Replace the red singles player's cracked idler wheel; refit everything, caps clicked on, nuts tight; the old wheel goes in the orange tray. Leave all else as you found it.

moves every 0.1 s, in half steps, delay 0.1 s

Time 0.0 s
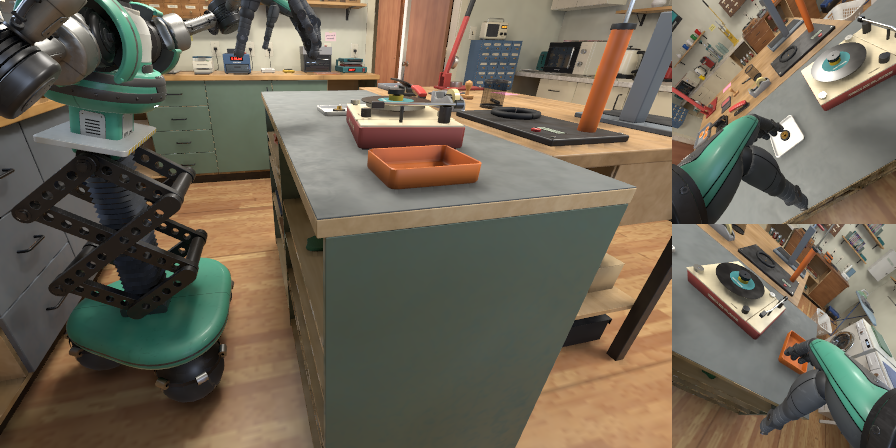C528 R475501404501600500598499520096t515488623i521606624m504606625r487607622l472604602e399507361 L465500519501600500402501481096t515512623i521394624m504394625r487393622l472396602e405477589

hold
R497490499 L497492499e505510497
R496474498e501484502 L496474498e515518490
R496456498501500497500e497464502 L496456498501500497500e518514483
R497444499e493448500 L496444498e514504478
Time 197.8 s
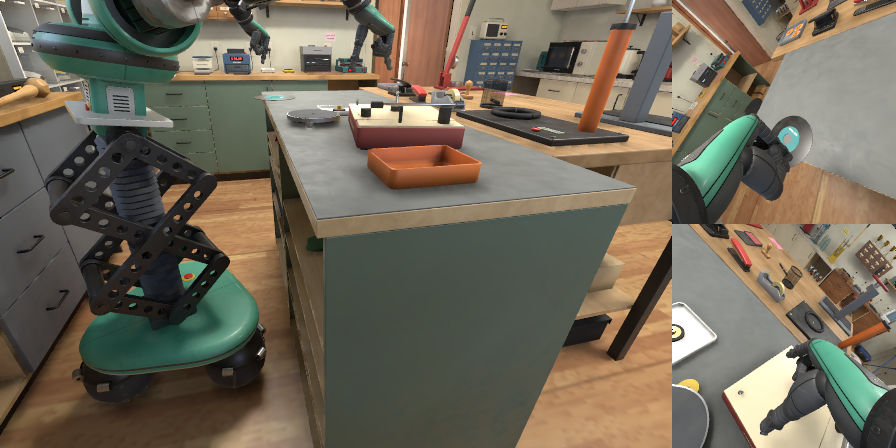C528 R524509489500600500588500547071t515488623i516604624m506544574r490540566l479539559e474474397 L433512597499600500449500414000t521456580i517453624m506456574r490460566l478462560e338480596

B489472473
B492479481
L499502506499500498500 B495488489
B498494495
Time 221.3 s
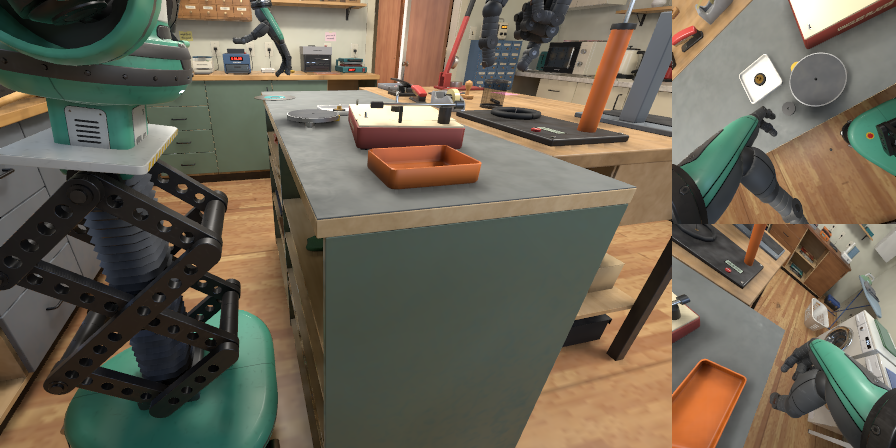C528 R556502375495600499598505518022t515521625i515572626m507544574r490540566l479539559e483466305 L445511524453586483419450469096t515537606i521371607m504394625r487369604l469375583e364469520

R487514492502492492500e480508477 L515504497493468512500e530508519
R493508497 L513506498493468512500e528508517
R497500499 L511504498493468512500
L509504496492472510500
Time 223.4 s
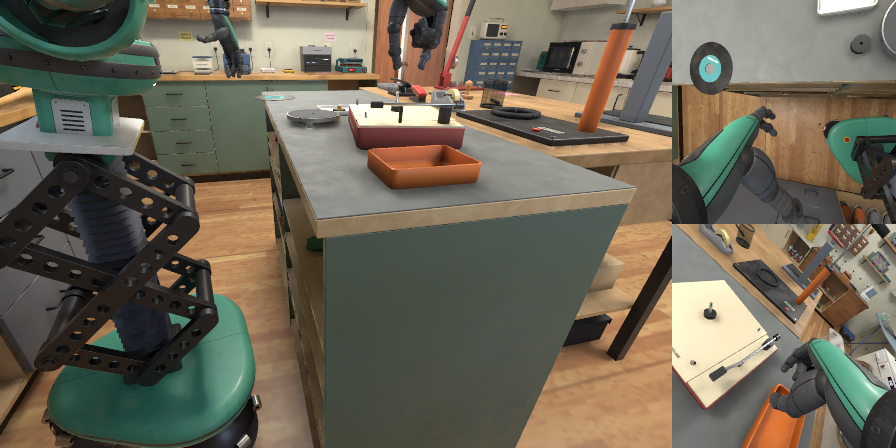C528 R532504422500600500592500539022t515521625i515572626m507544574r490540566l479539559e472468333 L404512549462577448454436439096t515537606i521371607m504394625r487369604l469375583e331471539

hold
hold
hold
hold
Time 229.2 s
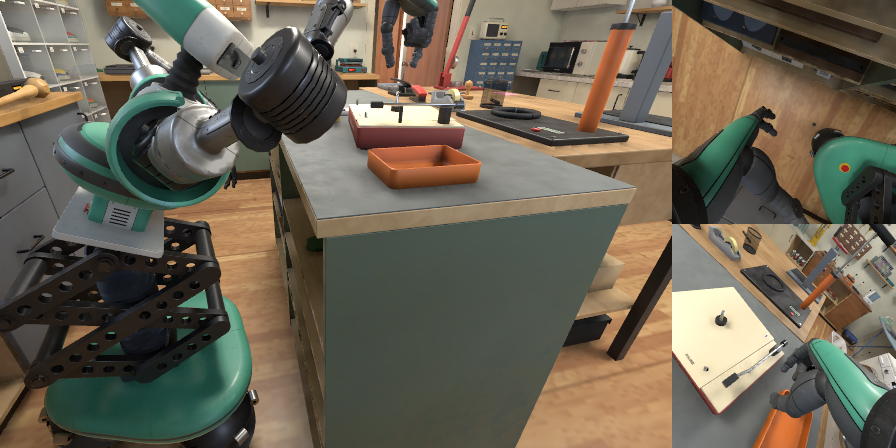C528 R530504425500600500591500541022t515521625i515572626m507544574r490540566l479539559e488511352 L395610543480569431481428433096t515537606i521371607m504394625r487369604l469375583e346498533

Lt483489508m500518500l497509510
Lt483477513m500523500l499507508
Lt489471513m499518502l500506507
R500502500 Lt499469509m499515502l501517512
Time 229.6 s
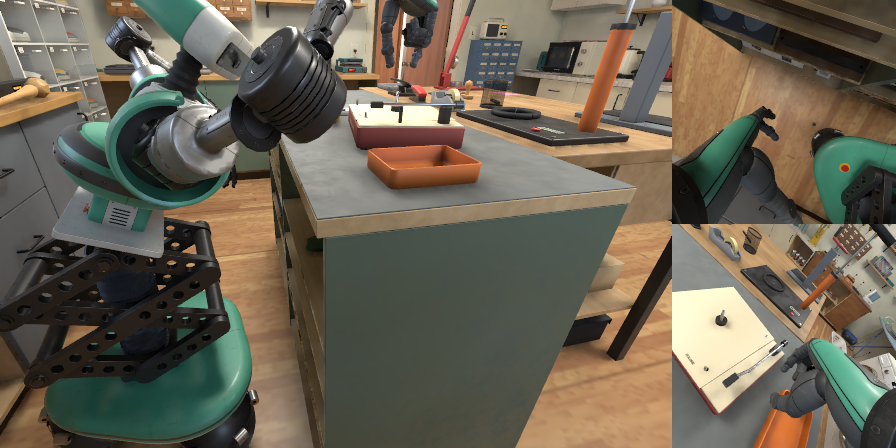C528 R530504425500600500591500541022t515521625i515572626m507544574r490540566l479539559e488511352 L395610543480569431481428433096t502526614i521371607m504409625r487369604l467382591e346498534

Lt504466506m500515501l496518512
Lm501516499l498519511
Lm501515498l502519507
Lt502494500l505519505
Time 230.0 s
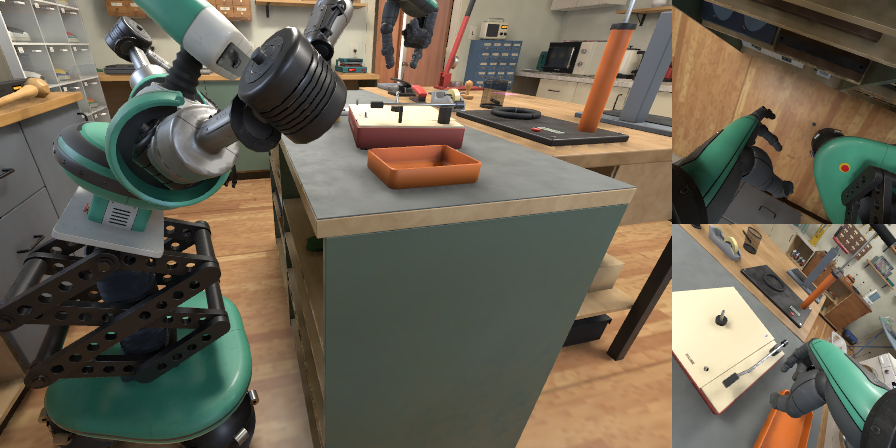C528 R530504425500600500591500541022t515521625i515572626m507544574r490540566l479539559e488511352 L395610543480569431481428433072t502487624i521371607m504429627r487369604l464400604e346498534

Lt502495500l506519503
Lt502492499m500502500l505517501
Lt502492498
L500502500502502499500t501494499
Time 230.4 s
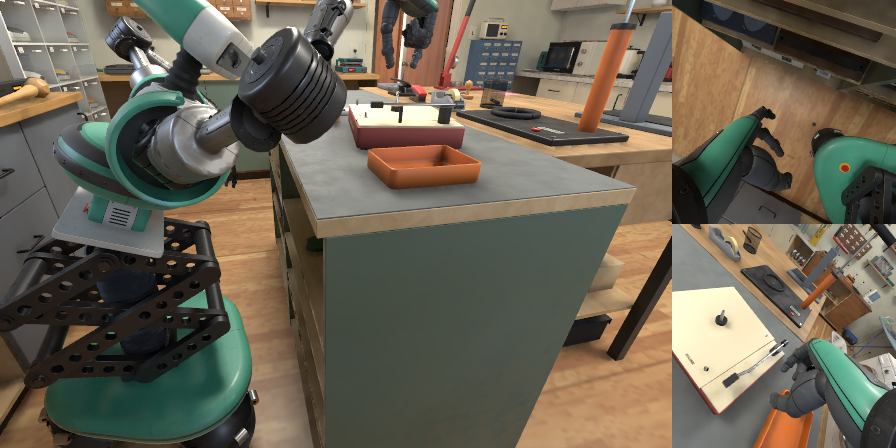C528 R530505425500600500591500541022t515521625i515572626m507544574r490540566l479539559e488511352 L395610543480569431481428433058t504478624i521371607m504439625r487369604l471425609e346498534

L496512498502512499500
L491524494500524500500
L486538490498538501500
L480550489500550500500
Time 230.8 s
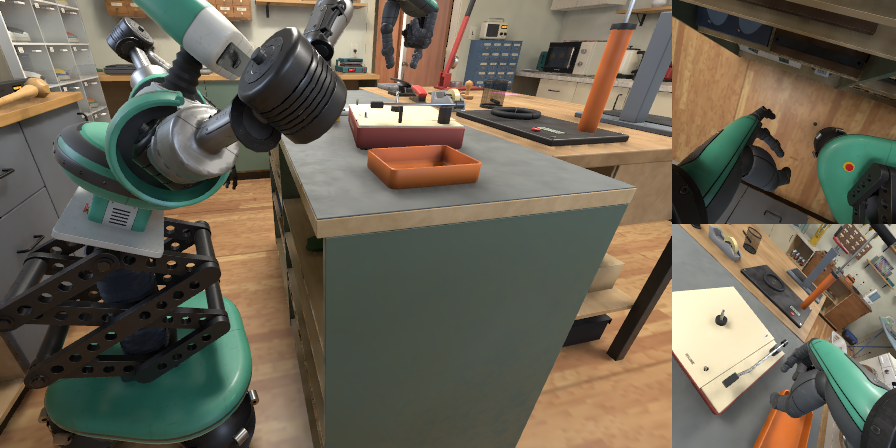C528 R530505425500600500591500541022t515521625i515572626m507544574r490540566l479539559e488511352 L394613543474570433475428435052t506472623i521371607m504439625r487369604l472430609e347499535

L478558486500558500500
L474560484500562500500
L473562482502564499500
L475562481502564499500
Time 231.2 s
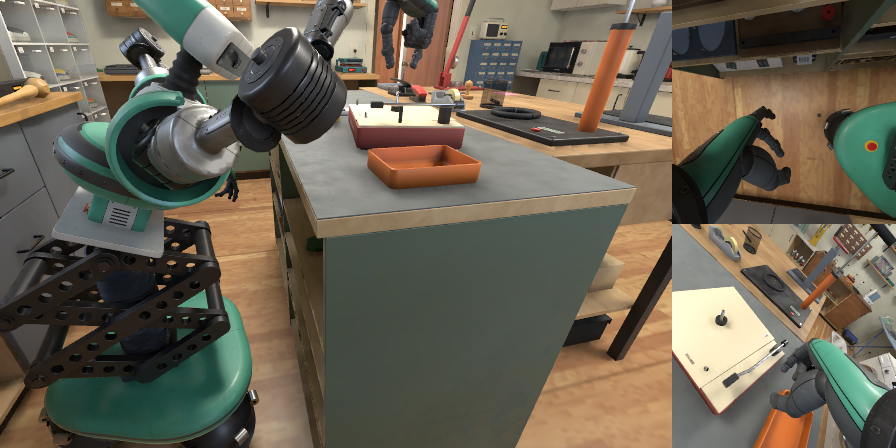C528 R530505425500600500591500541022t515521625i515572626m507544574r490540566l479539559e488511352 L389624541450569448452428450052t506472623i521371607m504439625r487369604l472430609e351505543

L475564481500564500500
L473564482500564500500
L472562480500564500500
L475562481502564499500
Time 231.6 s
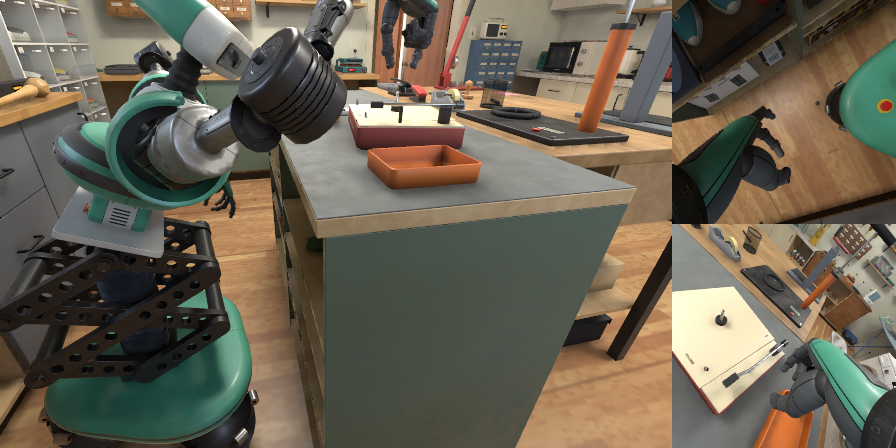C528 R530505425500600500591500541022t515521625i515572626m507544574r490540566l479539559e488511352 L383638538432569475434428477052t505472623i521371607m504439625r487369604l472430609e355514551

L480566485502564499500
L488568489500564500500
L497572492500564500500
L505574494500564500500
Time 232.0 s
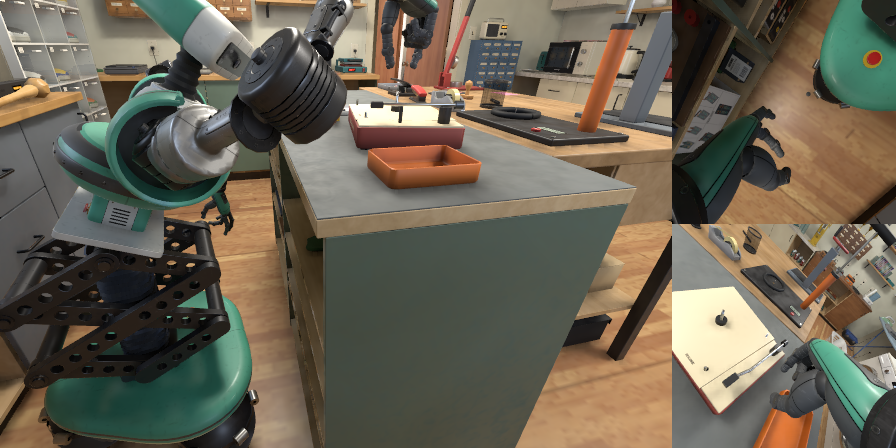C528 R530505425500600500591500541022t515521625i515572626m507544574r490540566l479539559e488511352 L379651536429570508431428509052t505472623i521371607m504439625r487369604l472430609e358528556

L509576496500564500500
L513576498500564500500
L513576498500564500500
L514576500501564497500
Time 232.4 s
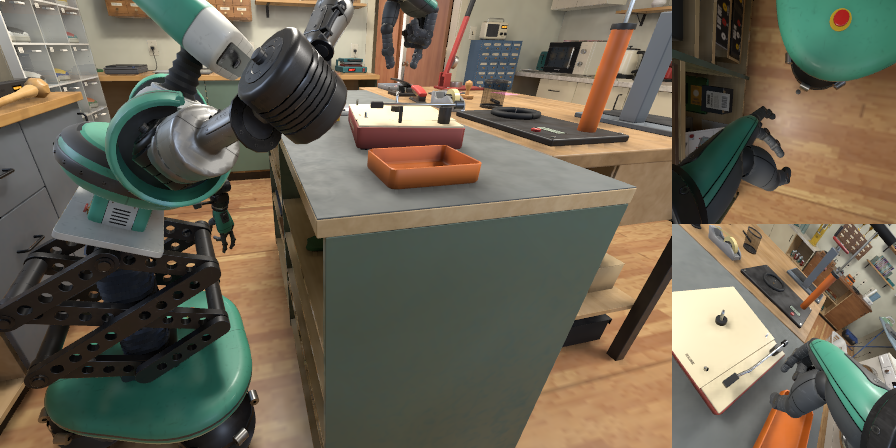C528 R530505425500600500591500541022t515521625i515572626m507544574r490540566l479539559e488511352 L381667536440570539442428539052t505472623i521371607m504439625r487369604l472430609e359547558

L514578500499564498500
L513578501500564500500
L513576501500564500500e515566483
L512578499499564498500
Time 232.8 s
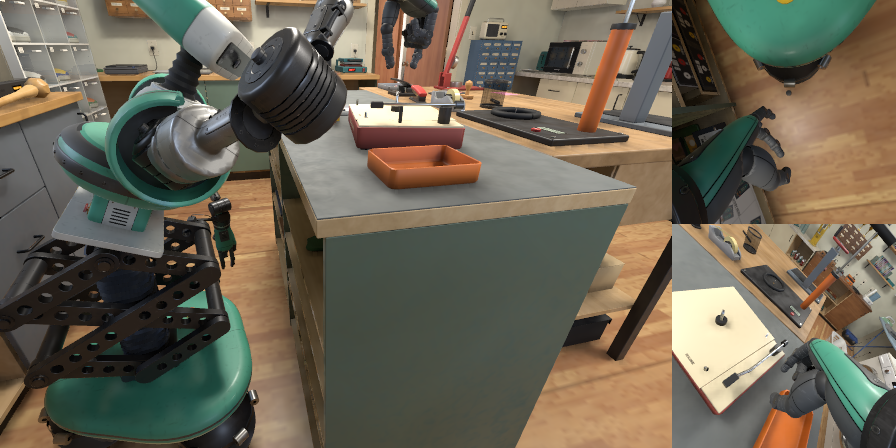C528 R530505425500600500591500541022t515521625i515572626m507544574r490540566l479539559e488511352 L385684537463569562465428560052t505472623i521371607m504439625r487369604l472430609e360564554

L512584497499562498500
L508590487499558498500
L508588473499546498500
L505582461500532500500
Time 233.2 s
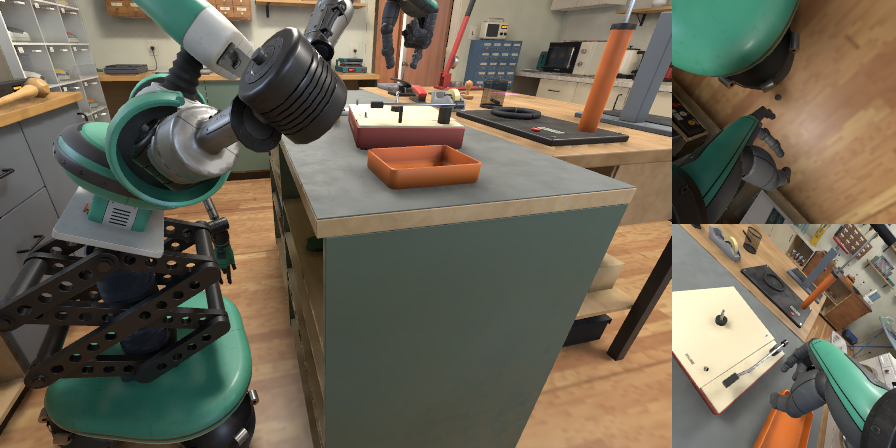C528 R530505425500600500591500541022t515521625i515572626m507544574r490540566l479539559e488511352 L388702537494569572495428569052t505472623i521371607m504439625r487369604l472430609e363578549

L502570460500518500500
L500556464498510501500
L501538473497506499500
L499522481
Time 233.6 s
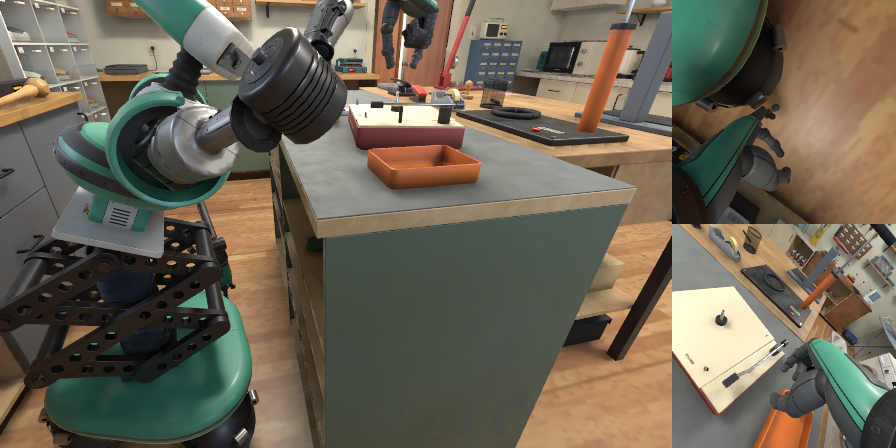C528 R530505425500600500591500541022t515521625i515572626m507544574r490540566l479539559e488511352 L389718528506570572507428569052t505472623i521371607m504439625r487369604l472430609e367593539

L499510491
L501504497500500500500
hold
hold
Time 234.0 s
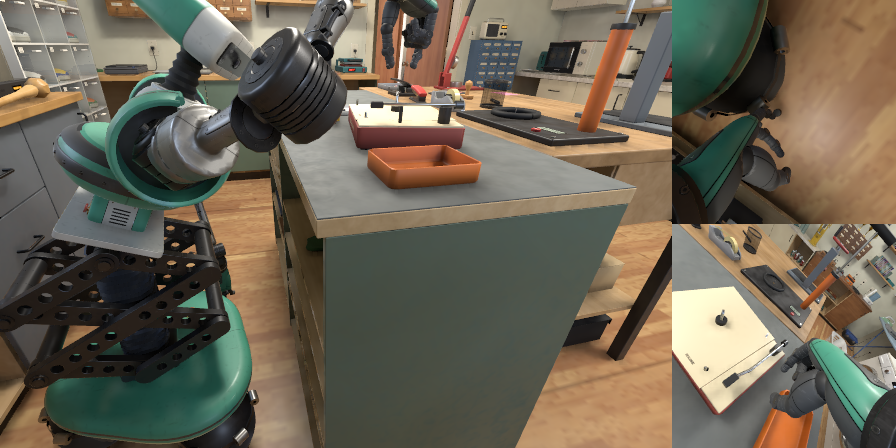C528 R530505425500600500591500541022t515521625i515572626m507544574r490540566l479539559e488511352 L389720526507570571507429570052t505472623i521371607m504439625r487369604l472430609e368594537

hold
L500516500
L500536500
L499548498
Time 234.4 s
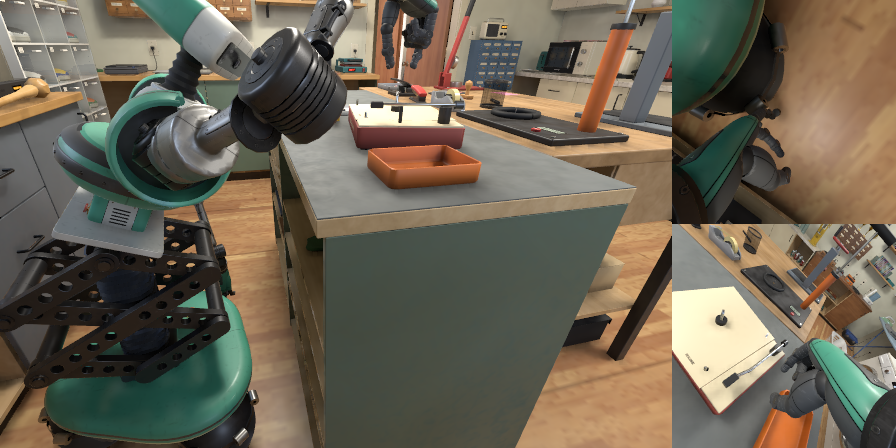C528 R530505425500600500591500541022t515521625i515572626m507544574r490540566l479539559e488511352 L389723527507570571507428569052t505472623i521371607m504439625r487369604l472430609e368595537

L499552498
L499554498
L499552498
L499540498
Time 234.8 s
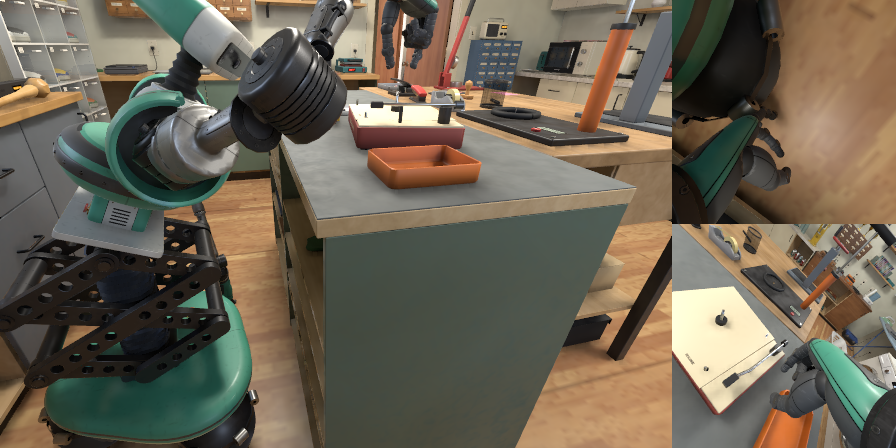C528 R530505425500600500591500541022t515521625i515572626m507544574r490540566l479539559e488511352 L389734526507570571507428569052t505472623i521371607m504439625r487369604l472430609e372602528

L501526497
L500512500
L500504500
hold
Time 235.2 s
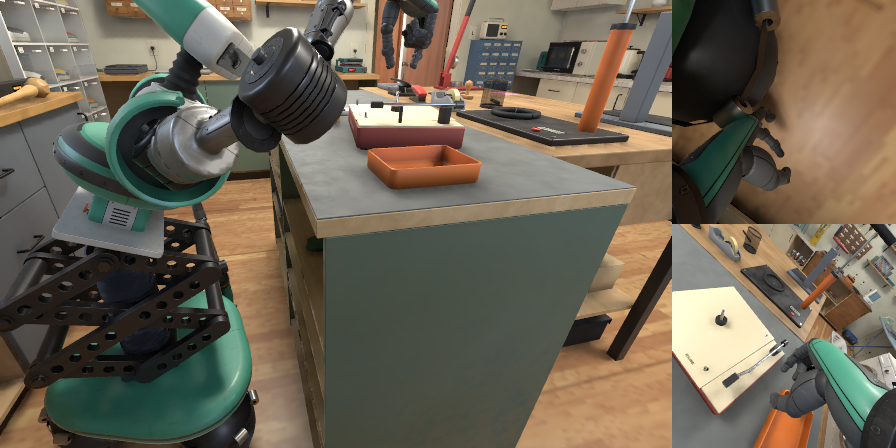C528 R530505425500600500591500541022t515521625i515572626m507544574r490540566l479539559e488511352 L389739526507570571507428569052t505472623i521371607m504439625r487369604l472430609e375606522

hold
hold
L512500504
L524500508
L531498510
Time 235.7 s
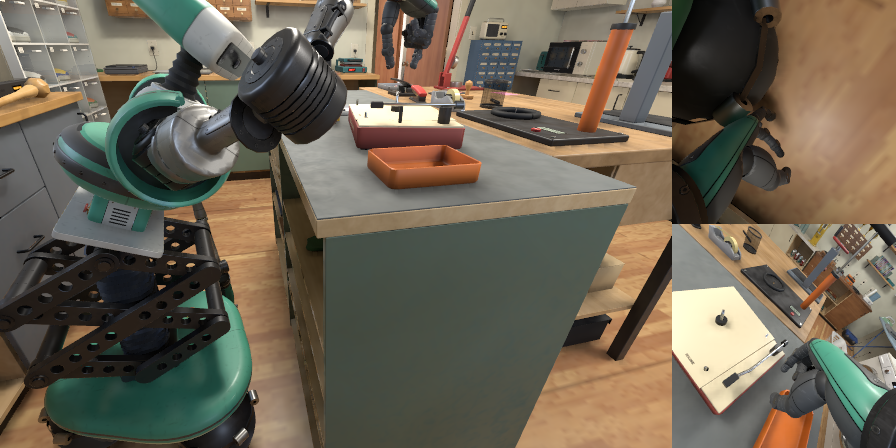C528 R530505425500600500591500541022t515521625i515572626m507544574r490540566l479539559e488511352 L391739527507570571507428570052t505472623i521371607m504439625r487369604l472430609e376607522

L528498510
L527500508
L521500505
hold
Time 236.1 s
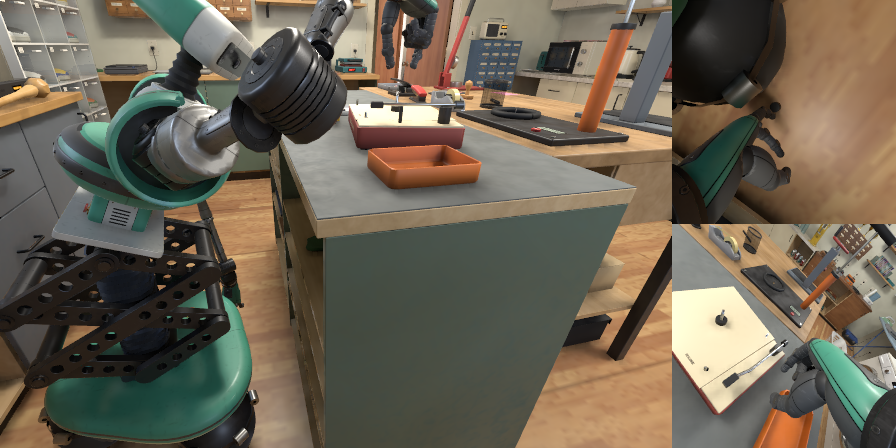C528 R530505425500600500591500541022t515521625i515572626m507544574r490540566l479539559e488511352 L396739528507570571507429570052t505472623i521371607m504439625r487369604l472430609e380607522

hold
hold
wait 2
L501492509
L502484518
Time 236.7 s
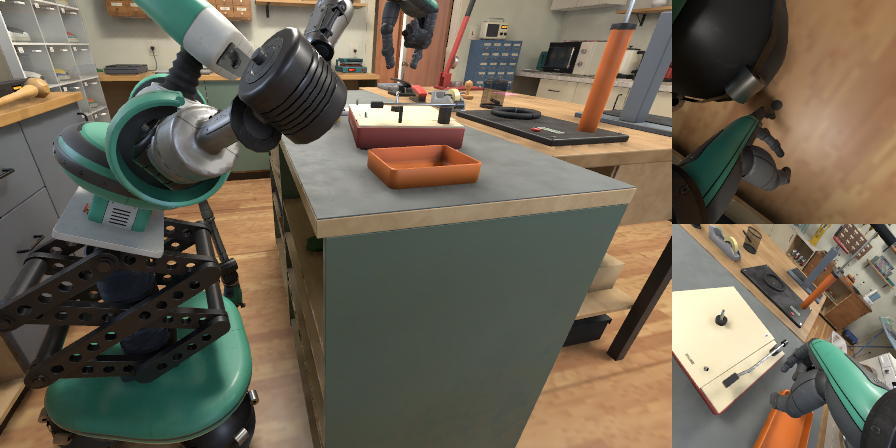C528 R530505425500600500591500541022t515521625i515572626m507544574r490540566l479539559e488511352 L397739528507570571507429570052t505472623i521371607m504439625r487369604l472430609e380607522

L501480523e499482530
L502480521
L502484518
L501490512
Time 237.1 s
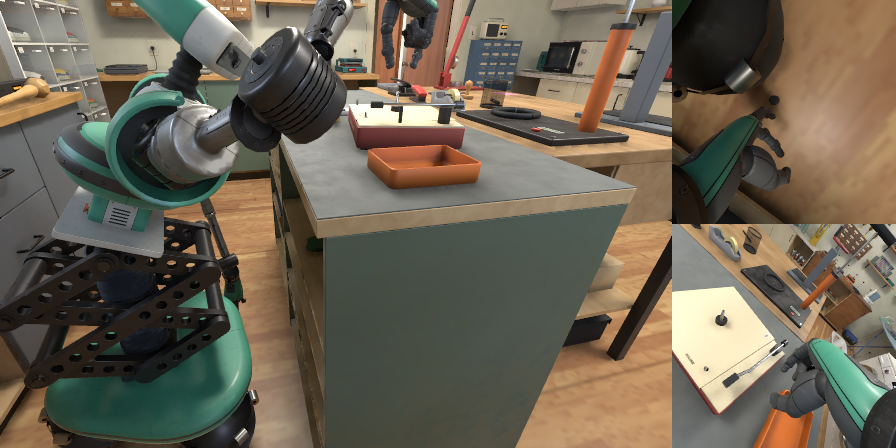C528 R530505425500600500591500541022t515521625i515572626m507544574r490540566l479539559e488511352 L398735533507570571507429570052t505472623i521371607m504439625r487369604l472430609e380604528

hold
L501498502
hold
hold
hold
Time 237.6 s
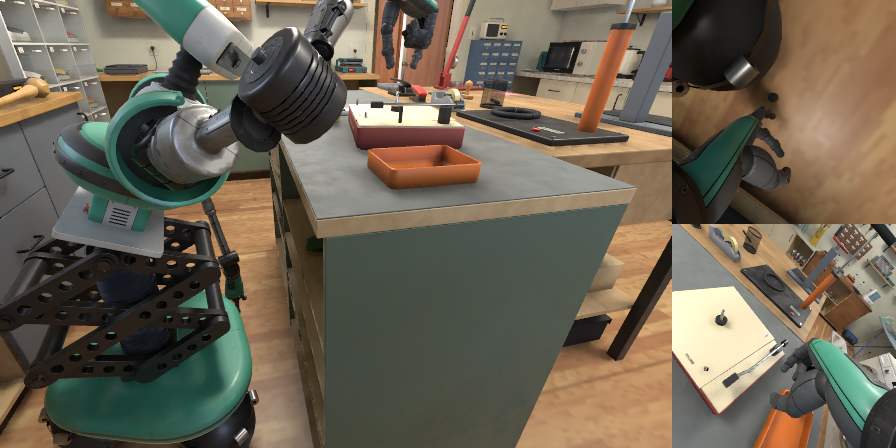C528 R530505425500600500591500541022t515521625i515572626m507544574r490540566l479539559e488511352 L398734534507570571507429570052t505472623i521371607m504439625r487369604l472430609e379603529

Lt512496501i502497499m500494502
Lt539483497i506492495m499471506r498497499l498495500
Lt555466484i509489492m500440499r495493498l491479498
Lt548452468i510489491m501419476r492487493l485465490
Lt523456467i507493493m502441473r492489493l483460480
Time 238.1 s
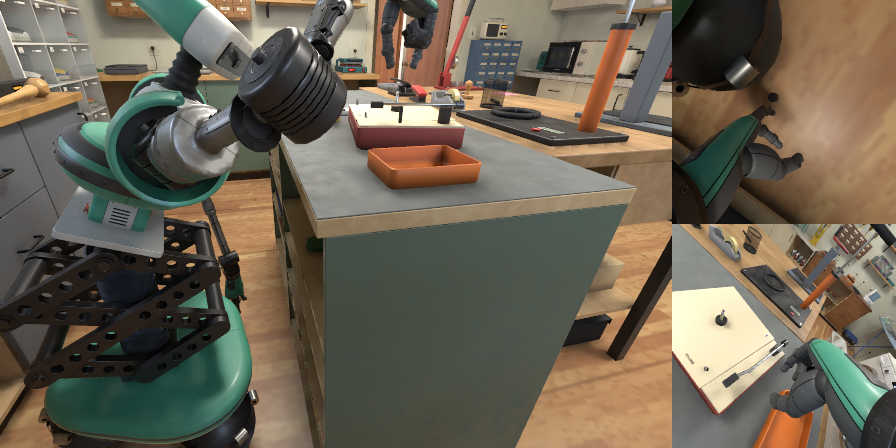C528 R530505425500600500591500541022t515521625i515572626m507544574r490540566l479539559e488511352 L398734534507570571507429570057t554449616i529361600m503393630r484363602l467416609e379603529

Lt508475478i504496495m502471478r495494494l488470479
Lt500489490i501498497m501488486r498497496l494483485
Lt499496497l497491490
Lt499497498
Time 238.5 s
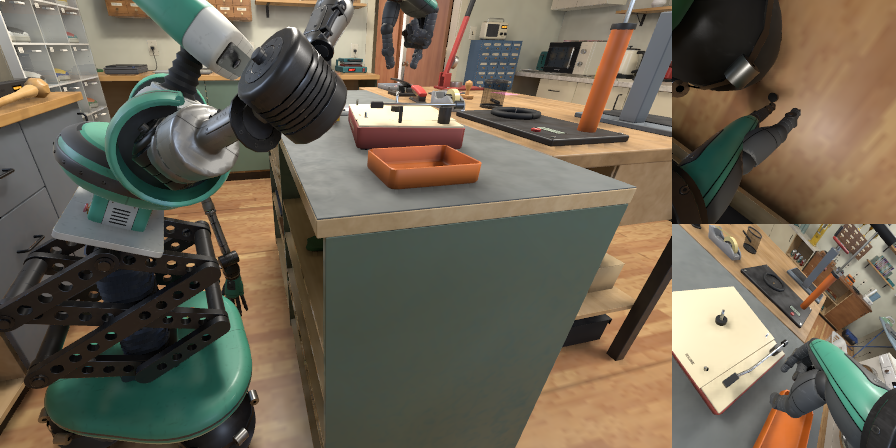C528 R530505425500600500591500541022t515521625i515572626m507544574r490540566l479539559e488511352 L398734534507570571507429570048t570415588i534356596m505348603r478355597l452380587e379603529

Lt504506502l510502504
Lt500517510l514510512
Lt501517510l513509511
Lt504520508l505512510
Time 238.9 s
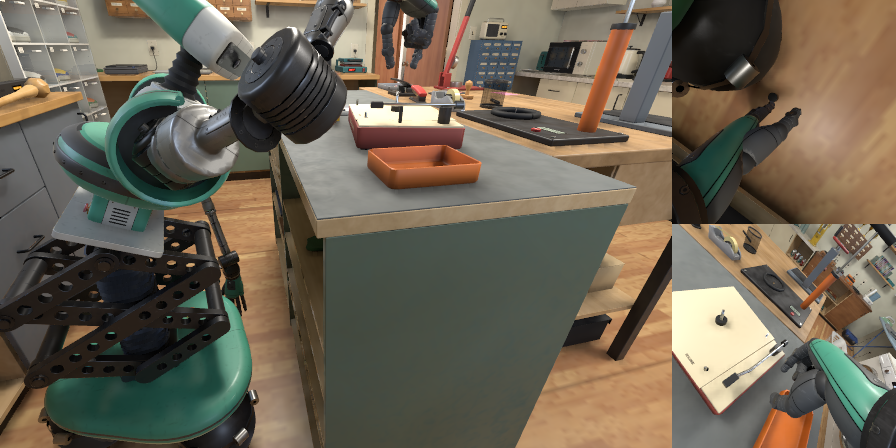C528 R530505425500600500591500541022t515521625i515572626m507544574r490540566l479539559e488511352 L398734534507570571507429570055t571420591i534355595m505343598r478354596l460382591e379603529

Lt508523506l498518511
Lt509523504l495519510
Lt509522502l497520508
Lt508520500l500516505
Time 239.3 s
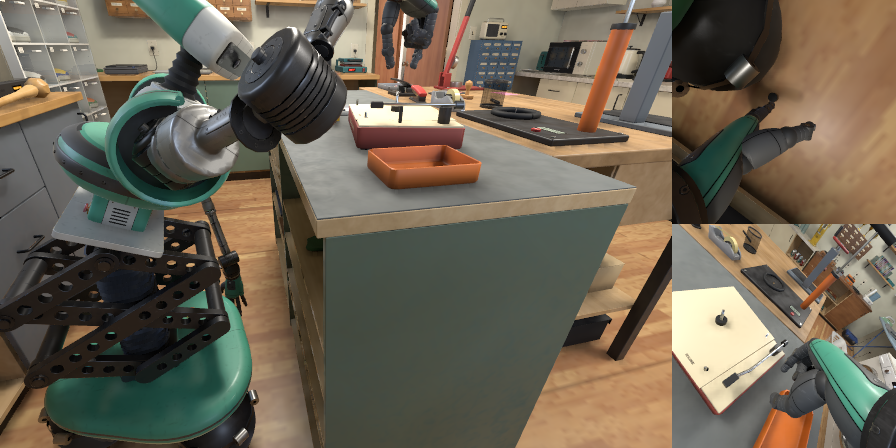C528 R530505425500600500591500541022t515521625i515572626m507544574r490540566l479539559e488511352 L398734534507570571507429570086t578450601i534355595m505343598r478354596l462405607e379603529

Lt507521499l503515503
Lt504517500l502511501
Lt501511500l502507500
Lt499505501l501506499
